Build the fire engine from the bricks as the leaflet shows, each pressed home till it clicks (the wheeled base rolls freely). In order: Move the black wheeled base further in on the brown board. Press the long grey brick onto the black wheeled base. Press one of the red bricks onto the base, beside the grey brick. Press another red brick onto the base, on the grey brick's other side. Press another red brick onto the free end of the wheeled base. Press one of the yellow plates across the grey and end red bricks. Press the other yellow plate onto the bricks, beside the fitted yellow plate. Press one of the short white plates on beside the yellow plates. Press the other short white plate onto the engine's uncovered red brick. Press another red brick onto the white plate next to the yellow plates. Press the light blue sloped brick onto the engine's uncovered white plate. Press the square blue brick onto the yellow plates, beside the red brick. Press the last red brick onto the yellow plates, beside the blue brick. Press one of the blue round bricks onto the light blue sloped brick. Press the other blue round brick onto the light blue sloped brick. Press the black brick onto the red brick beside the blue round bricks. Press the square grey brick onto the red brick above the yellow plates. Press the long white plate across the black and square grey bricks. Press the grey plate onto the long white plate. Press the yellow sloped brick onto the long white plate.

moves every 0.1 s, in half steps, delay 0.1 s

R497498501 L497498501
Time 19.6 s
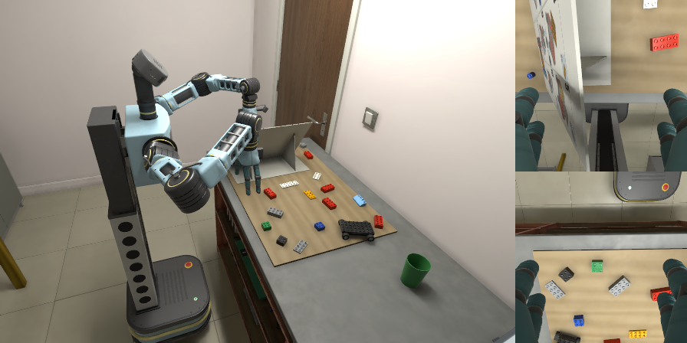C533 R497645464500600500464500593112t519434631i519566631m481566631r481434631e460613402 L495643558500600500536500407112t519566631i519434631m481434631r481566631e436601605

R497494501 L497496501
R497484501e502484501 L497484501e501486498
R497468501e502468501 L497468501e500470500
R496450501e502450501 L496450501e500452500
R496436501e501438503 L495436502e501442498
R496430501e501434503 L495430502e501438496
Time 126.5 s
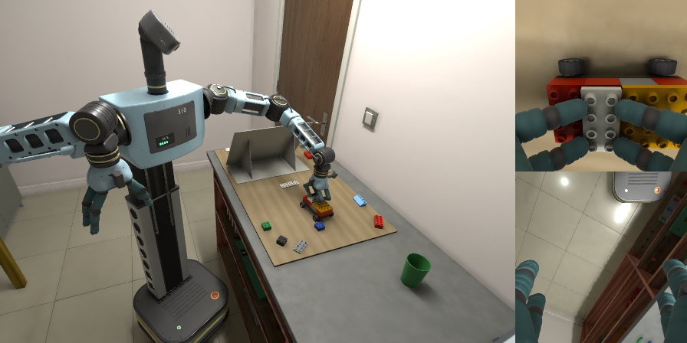C533 R425613379500600500564500577112t519434631i519566631m481566631r481434631e352580382 L572694503499600501545501411020t519518608i519482608m481482608r481518608e524609554

hold
hold
hold
hold
L498498501
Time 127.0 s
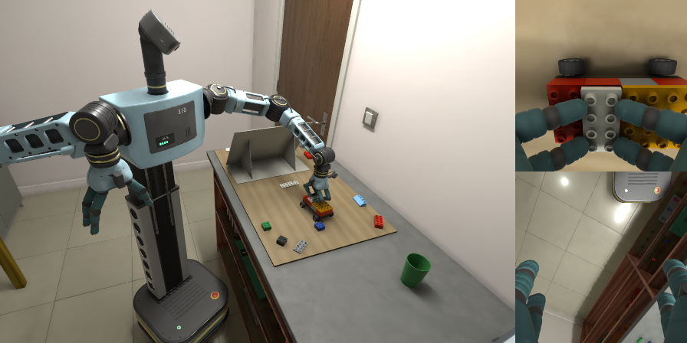C533 R425613379500600500564500577112t519434631i519566631m481566631r481434631e352580382 L572694502499600501545501411020t519518608i519482608m481482608r481518608e524609554

L498494499
hold
L501498498
hold
L500504500
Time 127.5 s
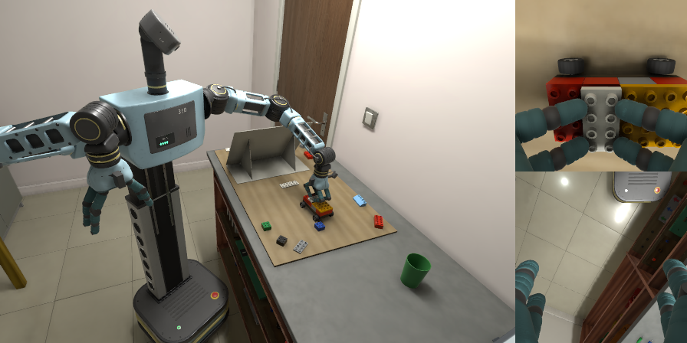C533 R426613379500600500564500577112t519434631i519566631m481566631r481434631e352580382 L572694502499600501545501411020t519518608i519482608m481482608r481518608e524609554

L498504499
L498506499
L498504501
L498502501
hold
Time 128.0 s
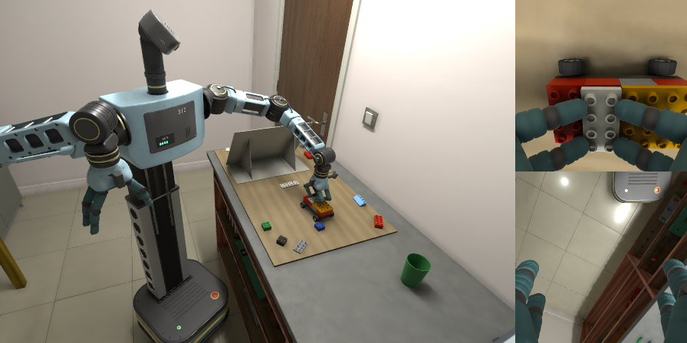C533 R425613379500600500564500577112t519434631i519566631m481566631r481434631e352580382 L572694502500600501545501411020t519518608i519482608m481482608r481518608e525609554

hold
hold
hold
hold
L498498501
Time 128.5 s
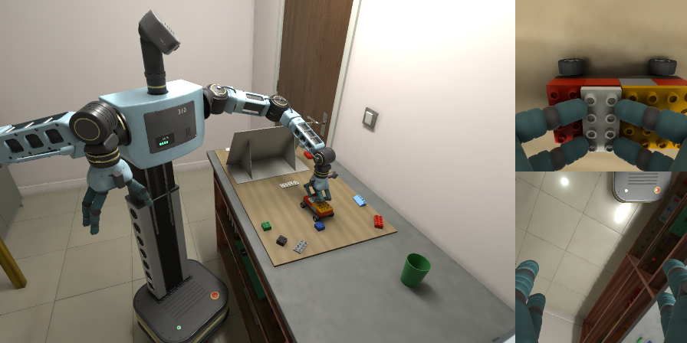C533 R425613379500600500564500577112t519434631i519566631m481566631r481434631e352580382 L572694502499600501545501411020t519518608i519482608m481482608r481518608e525609554

L498494501
L498494499
L499498498
L499502498
hold
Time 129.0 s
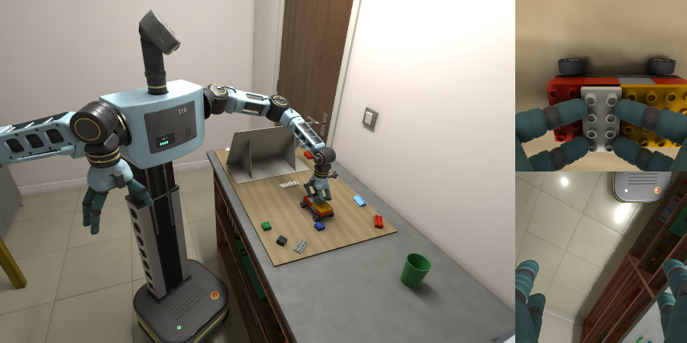C533 R426613379500600500564500577112t519434631i519566631m481566631r481434631e352580382 L572694502499600501545501411020t519518608i519482608m481482608r481518608e525609554

L500504500
L499506502
L499504502
L499502502
hold
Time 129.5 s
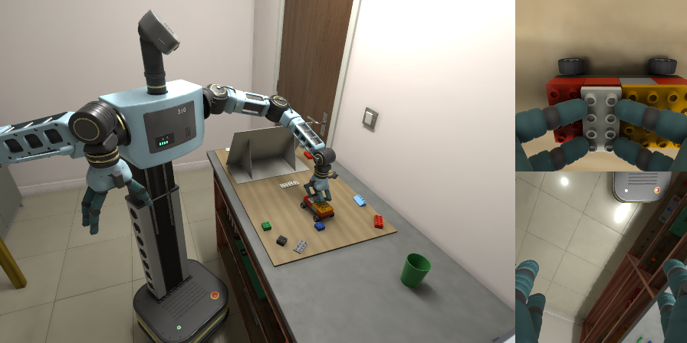C533 R425613379500600500564500577112t519434631i519566631m481566631r481434631e352580382 L572694502500600501545501411020t519518608i519482608m481482608r481518608e525610553

hold
hold
hold
hold
L497500503t500499500m500502498r500498499
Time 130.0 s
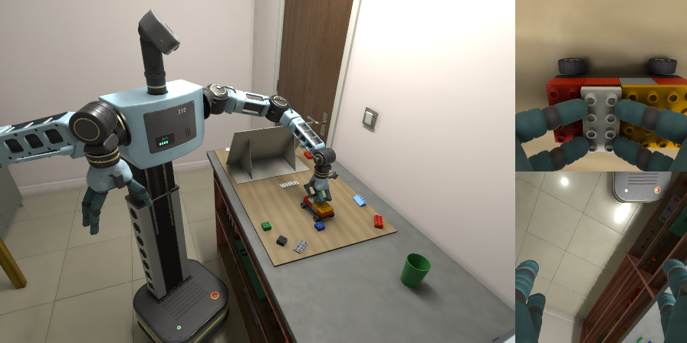C533 R425613379500600500564500577112t519434631i519566631m481566631r481434631e352580382 L573694501499600501545501411020t519518608i519482608m481482608r481518608e525610553

L499498504t500499500i500499500m500499500r500500499
L499496502t500502500i500498500m500498500r500502500
L499494502t500504500i500497500m500497500r500504500
L498492499
L498492501i500498500m500498500
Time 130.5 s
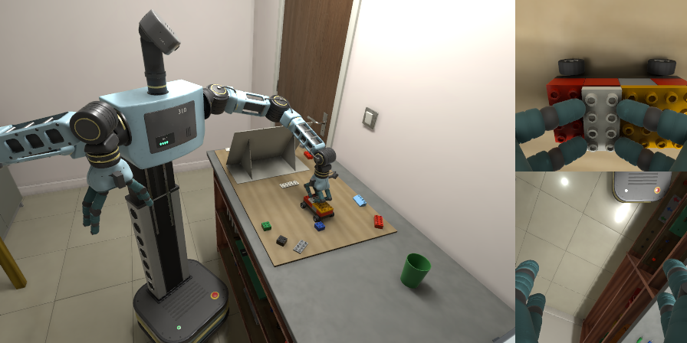C533 R426613379500600500564500577112t519434631i519566631m481566631r481434631e352580382 L573694502499600501545501411024t519520608i519480608m481480608r481520608e525609553

Lt500501501r500501501
Lt500501501m500499501r500501501
Li500499501m500499501
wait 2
L498496499
L498494499
hold
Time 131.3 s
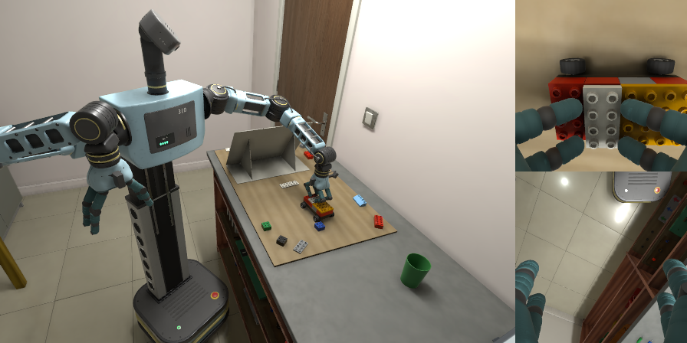C533 R426613379500600500564500577112t519434631i519566631m481566631r481434631e352580382 L573693502499600501545501411028t519522609i519478609m481478609r481522609e525609554

hold
L498496501
hold
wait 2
Lt500495500i500505500m500505500r500495500
L498498501499498498500
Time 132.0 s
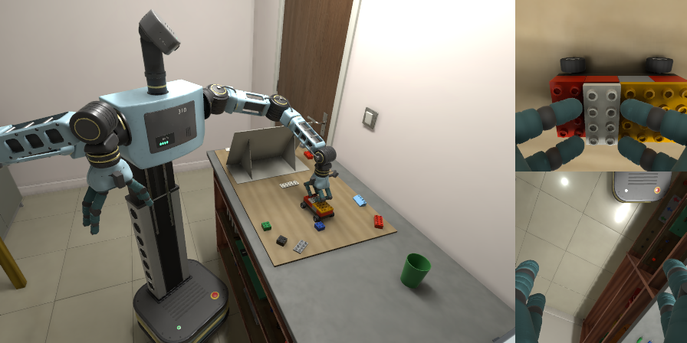C533 R426613379500600500564500577112t519434631i519566631m481566631r481434631e352580382 L573692502499600501545501411028t519522609i519478609m481478609r481522609e525609554

Lt500495500i500505500m500505500r500495500
Lt500495500i500505500m500505500r500495500
L500500500t500495500i500505500m500505500r500495500
Lt500495500i500505500m500505500r500495500
Lt500495500i500505500m500505500r500495500
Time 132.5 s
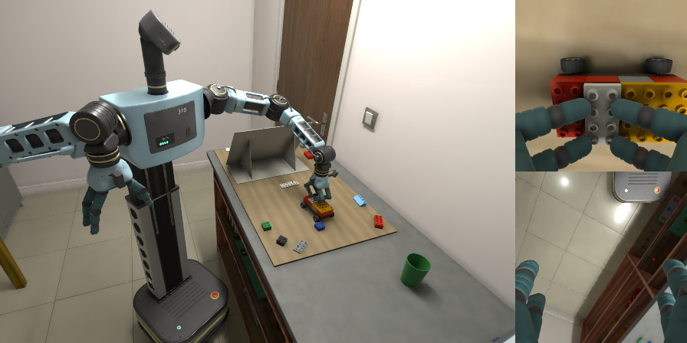C533 R425613379500600500564500577112t519434631i519566631m481566631r481434631e352580382 L573692502500600500545500411013t519514609i519485609m481485609r481515609e524609555

L498502499t500495500i500505500m500505500r500495500
L498506501t500495500i500505500m500505500r500495500
L498510501t500495500i500505500m500505500r500495500
L498518501t500495500i500505500m500505500r500495500
L499524502i500504500r500495500
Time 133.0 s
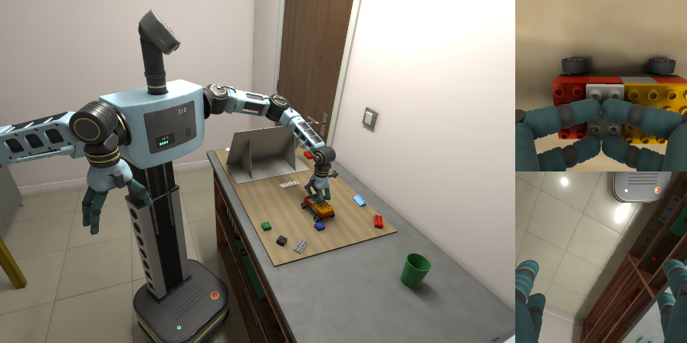C533 R425613379500600500564500577112t519434631i519566631m481566631r481434631e352580382 L573693501500600500546500411000t519507609i519493608m481493608r481508609e524609554

L499528502t500496496i500506496m500506496r500493495
L499530502t500491493i500513490m500513490r500487490
L499530502t500488488i500517484m500517485r500483483
Lt500488490i500516487m500516487r500484485
L499518504i500515488m500515488
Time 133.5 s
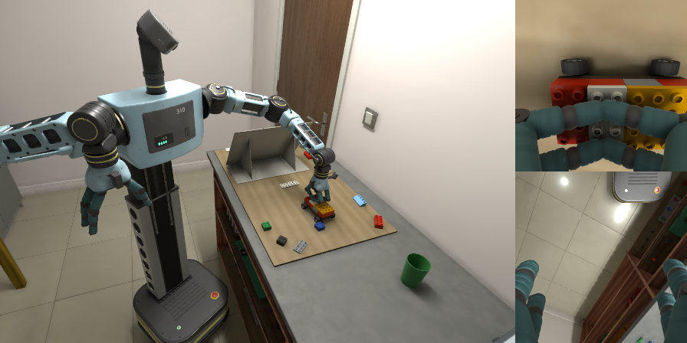C533 R425613379500600500564500577112t519434631i519566631m481566631r481434631e352580382 L573694501501600499546499411000t519505607i519496605m481496605r481505606e525610553

L496510505t500489492m500514489
L496504505
L497500503
L497494503
L497490503
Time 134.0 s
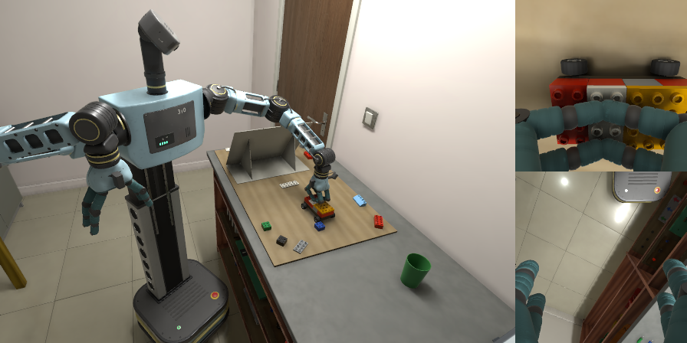C533 R425613379500600500564500577112t519434631i519566631m481566631r481434631e353580382 L573694501501600500546500411000t519505607i519496605m481496605r481505607e525610553

Lm500515488
hold
hold
Lr500484485
hold
hold
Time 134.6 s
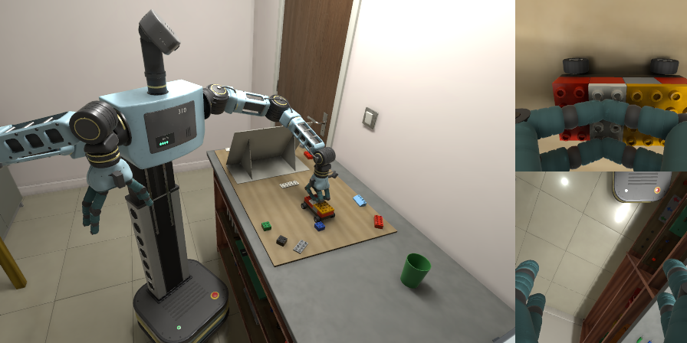C533 R425613379500600500564500577112t519434631i519566631m481566631r481434631e352580382 L573693501500600500546500411000t519505608i519496606m481496606r481506608e524609554

L498486501t500491492i500512490m500512490r500486487
L497470503t500504499i500499499m500498499r500500497
L492446514t500516503i500482505m500481505r500517503
L487426530t500521505i500477506m500475506r500523505
L480402548t500520504i500477505
L474384563t500512502i500486503
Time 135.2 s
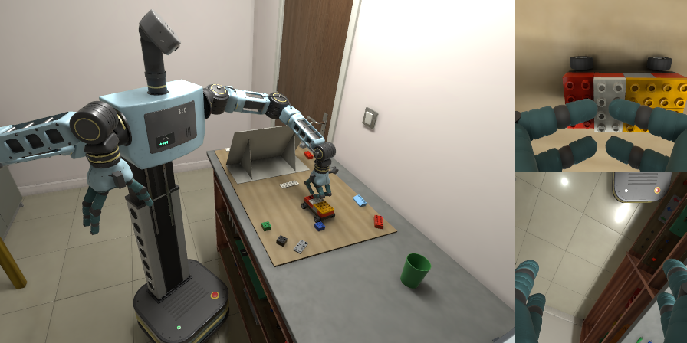C533 R426613379500600500564500577112t519434631i519566631m481566631r481434631e352580382 L572687503501600500546500411016t519517610i519485610m481484610r481516610e524607558

L471366571t500505500i500494501
L468360576m500498500r500502500
L468354576
L467354578
L467354578t500499500m500501500r500499500
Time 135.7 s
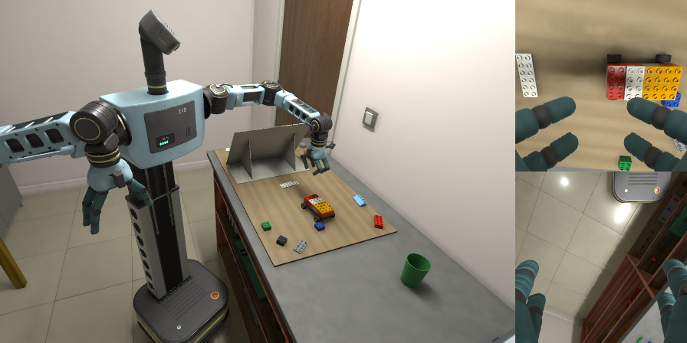C533 R425613379500600500564500577112t519434631i519566631m481566631r481434631e352580382 L567662516501600500546499411040t519528612i519472612m481472612r481528613e516598573

L467356578t500499500m500501500
L467364572t500499500m500501500
L471378567t500501500m500499500
L476398556t500501500m500499500
L482420543e488498511
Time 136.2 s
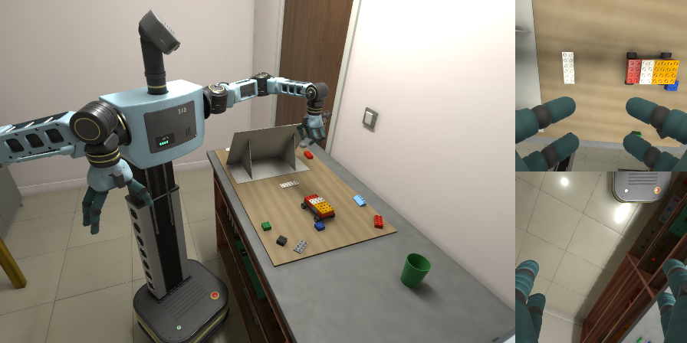C533 R425613379500600500564500577112t519434631i519566631m481566631r481434631e352580382 L561635530501600500546499411039t519527612i519472612m481473612r481528613e506592583

L486448527e494502507
Le502506501
hold
hold
hold
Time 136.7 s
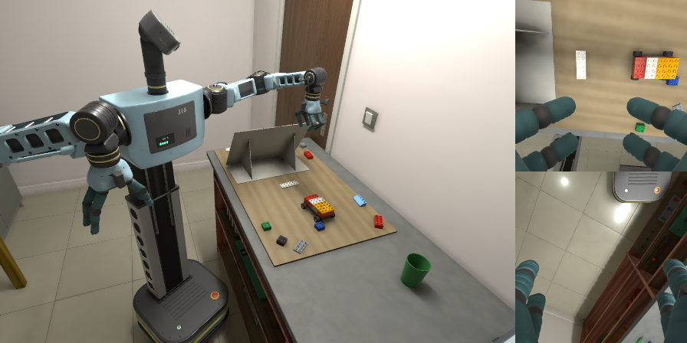C533 R426613379500600500564500577112t519434631i519566631m481566631r481434631e352580382 L559625536500600500546500411040t519528612i519472612m481472612r481527613e504592584

hold
B500500501
B501499507
B503497520
B505495535
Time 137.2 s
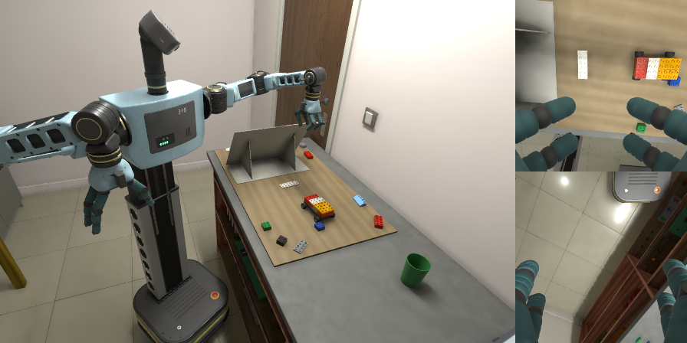C533 R426613379500600500564500577112t519434631i519566631m481566631r481434631e353580381 L559625536500600500546500411040t519528612i519472612m481472612r481527613e504592585

B507494549
B509493560
B510492569
B511491574
B511491576
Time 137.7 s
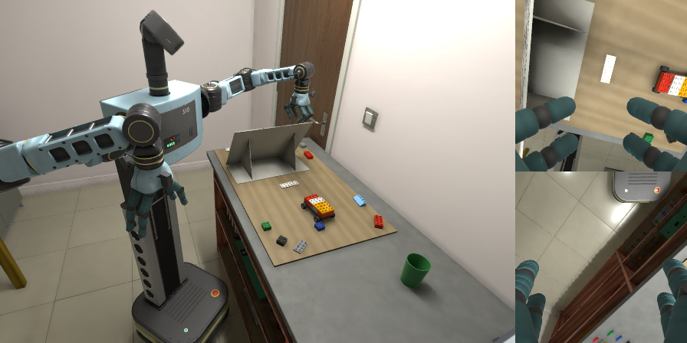C533 R448613379500600500549500587112t519434631i519566631m481566631r481434631e376580368 L550625558500600500561500421040t519528612i519472612m481472612r481527613e488592595

B511491576
B511491572
B510492565
B508493556
B506495544
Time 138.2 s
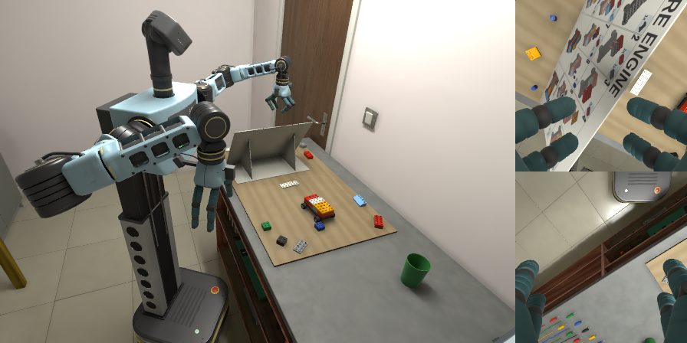C533 R482613387500600500522500597112t519434631i519566631m481566631r481434631e413580356 L530625587500600500581500441040t519528612i519472612m481472612r481527613e461592605

B504496530
B502498515
hold
hold
hold
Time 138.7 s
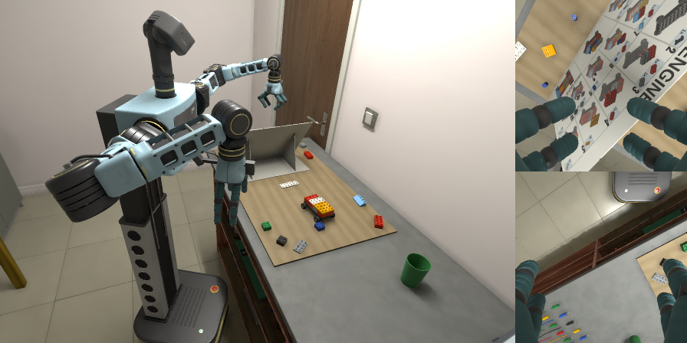C533 R490613391500600500515500599112t519434631i519566631m481566631r481434631e426580355 L523625594500600500585500448040t519528612i519472612m481472612r481527613e450592607

hold
L481522512500482500500
L462546527500462500500
L437576544500436500500
L419596556500416500500
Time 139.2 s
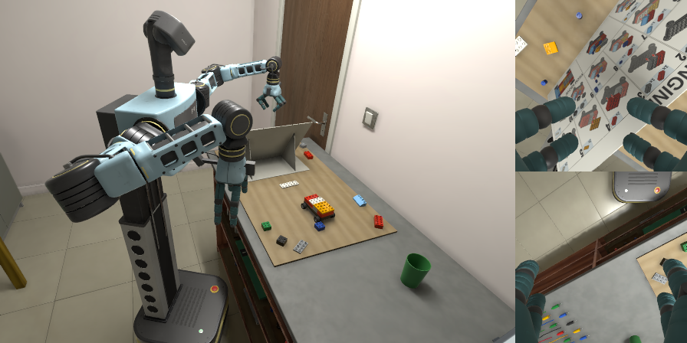C533 R490613391500600500515500599112t519434631i519566631m481566631r481434631e426580355 L520629596500600500590500457040t519528612i519472612m481472612r481527613e448592607

L410608564500404500500
L404616567500398500500e399494488
L404618567500394500500e406496484
L404620567500394500500e414500481
L405618568500394500500e431498482
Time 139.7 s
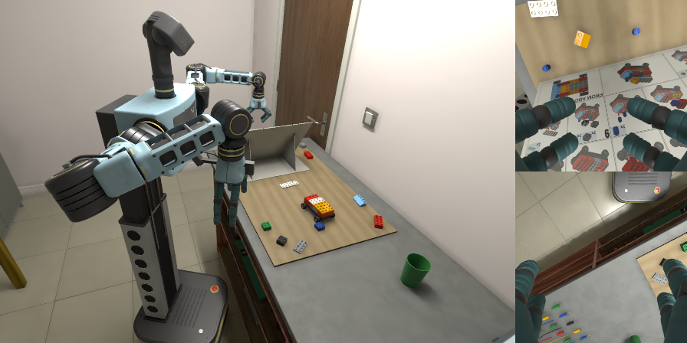C533 R490613391500600500515500599112t519434631i519566631m481566631r481434631e426581355 L503651609500600500598500521040t519528612i519472612m481472612r481527613e428591606

L403620568500394500500e443498482
L401620570500394500500e453502484
L401620570500394500500e460506486
L404620570501396499500e471510489
L405618568503396500500e480518494
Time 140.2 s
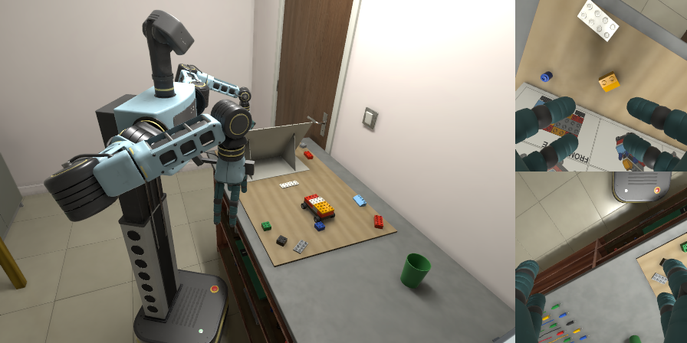C533 R490613391500600500515500599112t519434631i519566631m481566631r481434631e426580355 L485675622500600499559501580040t519528612i519472612m481472612r481527613e417591603

L413612562501394501500
L423602555501396501500
L440588542501408501500
L459572530503426500500e513526505
L477546516503452500500
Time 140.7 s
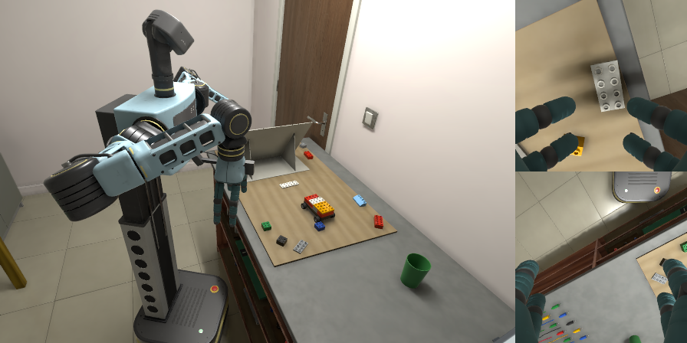C533 R490613391500600500515500599112t519434631i519566631m481566631r481434631e426580355 L470696633500600499495501600040t519528612i519472612m481472612r481527613e416595602

hold
hold
hold
hold
hold
L499522499t500497497i500503497m500503497r500498497
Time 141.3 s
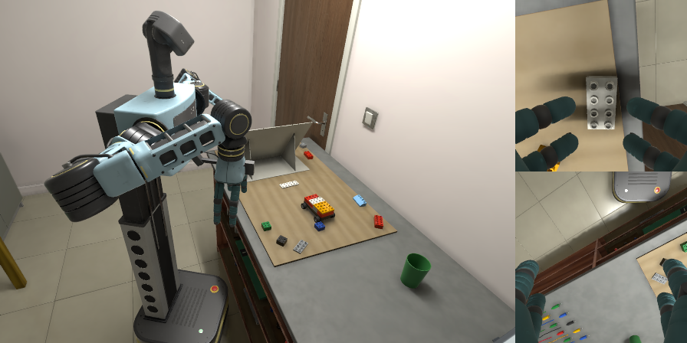C533 R490613391500600500515500599112t519434631i519566631m481566631r481434631e426580355 L468700635500600500480500598040t519528612i519472612m481472612r481527613e417598603

L499544499499500499500
L500550500
L499542501t500496499i500504499m500504499r500497498
L500524500t500495499i500504499m500504499r500496499
L497512500t500495500i500505500m500505500r500496500
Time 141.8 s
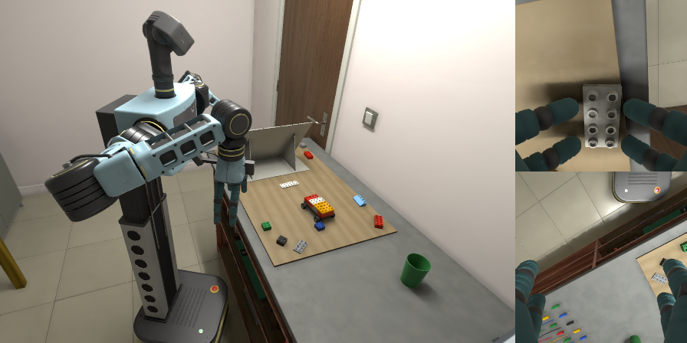C533 R490613391500600500515500599112t519434631i519566631m481566631r481434631e426580355 L468707635500600500480500598032t519524609i519476609m481476609r481525609e420600604

Lt500495500i500505500m500505500r500495500
Lt500495500i500505500m500505500r500495500
Lt500501500i500500499m500500499r500495500
Lt500499499i500502499m500502499r500499499
Lt500498498i500504497m500504497r500497497
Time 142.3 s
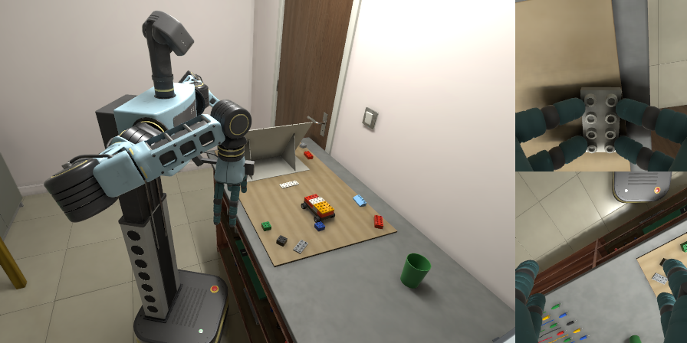C533 R490613391500600500515500599112t519434631i519566631m481566631r481434631e426580355 L468708635500600500480500598023t519519609i519480610m481480609r481520609e421601604

Li500505498
Lr500497498
Lt500498500m500503499
L500496500
L500490500
L500480500t500498499
L497472500
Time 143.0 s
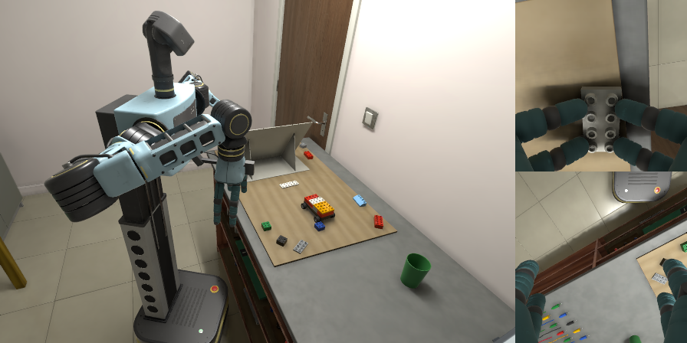C533 R490613391500600500515500599112t519434631i519566631m481566631r481434631e426580355 L468707635500600500480500598020t519518609i519482608m481482608r481518608e421600604

L496462498e476486492
L499452499500502500500e472488490
L499432499500510500500
L497408500500518500500
L499378499500532500500
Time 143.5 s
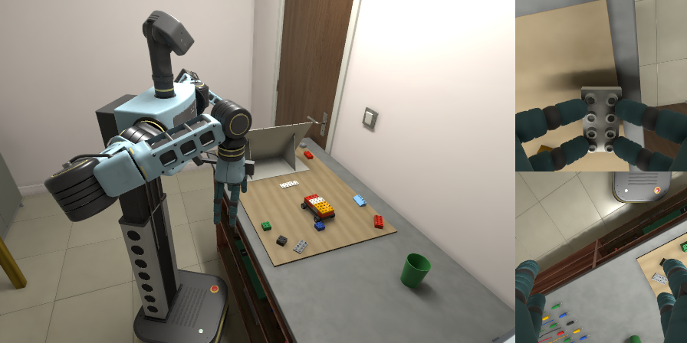C533 R490613391500600500515500599112t519434631i519566631m481566631r481434631e426580355 L468700635500600500481500598020t519518608i519482608m481482608r481518608e417598603

L499352499500542500500e449452474
L499334499500550500500e447452470
L499326499500552500500e453456470
L497324500500554500500e464456473
L500324497499554501500e474462478
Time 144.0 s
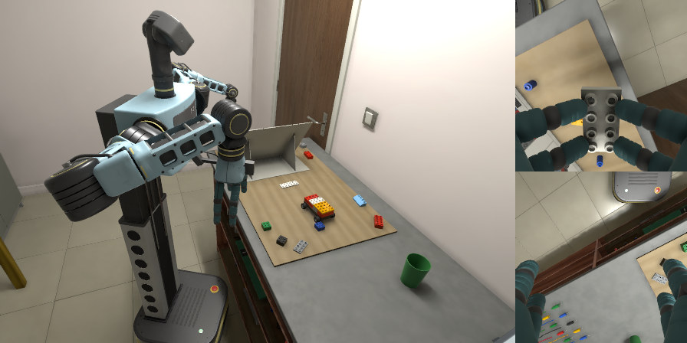C533 R490613391500600500515500599112t519434631i519566631m481566631r481434631e426580355 L468669635501600500510500599020t519518608i519482608m481482608r481518608e407589598

L512328481499554501500e485466484
L528340460499554501500e495472491
L555374427500554500500
L578412398500554500500
L595452376499554501500
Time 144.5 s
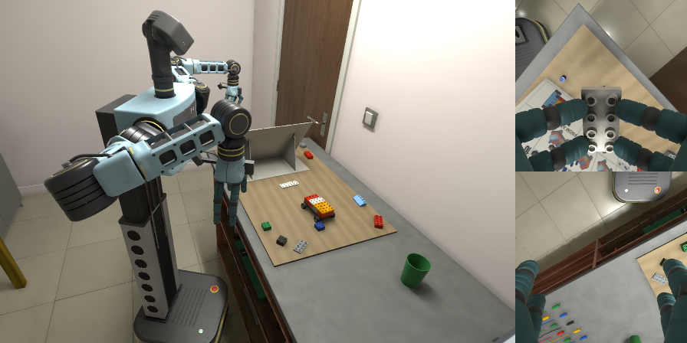C533 R490613391500600500515500599112t519434631i519566631m481566631r481434631e426580355 L473639629500600501545499589020t519518608i519482608m481482608r481518608e404582594

L604478365499554501500
L609492361497554500500e576510541
L610498360497554500500e590516545
L609500358497554500500e607522545
L609500358499552499500e626526542
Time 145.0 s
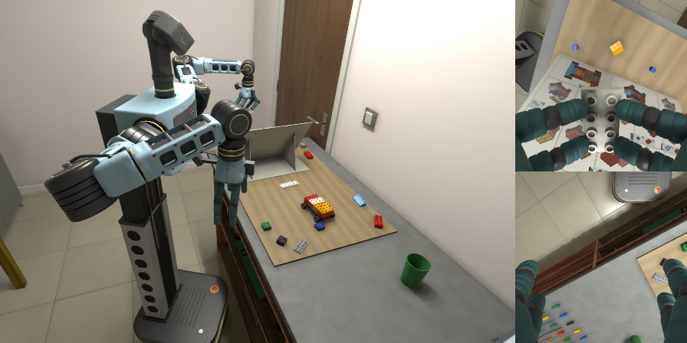C533 R490613391500600500515500599112t519434631i519566631m481566631r481434631e426580355 L491635606499600501571500571020t519518608i519482608m481482608r481518608e415582601

L610500357499552499500
L610500357497554497500
L609500356496554498500
L609500356496554498500
L609500356499554499500
